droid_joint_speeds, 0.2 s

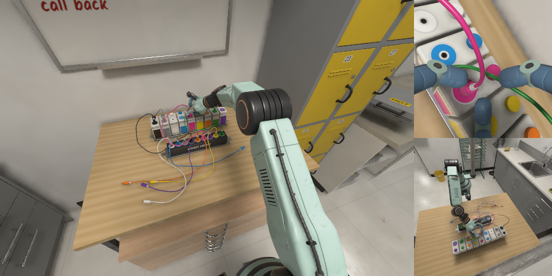R joints 7 46 66 66 36 0, 781 39 146, 65 46 -61, 58 -81 1, 32, tips 0 -25 133, 22 13 132, -19 11 132. Torso joints 291. Base. Camera 49 184 646, 68 -23 -70, -32 -95 0

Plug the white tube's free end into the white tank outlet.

[0.02, -0.28, 0.24, -0.11, 0.03, -0.27, 0.79, 0.000, 0.000, 0.000, -0.005, -0.002, 0.000, 0.000, 0.000, 0.000, 0.000, 0.000, 0.000, 0.00]
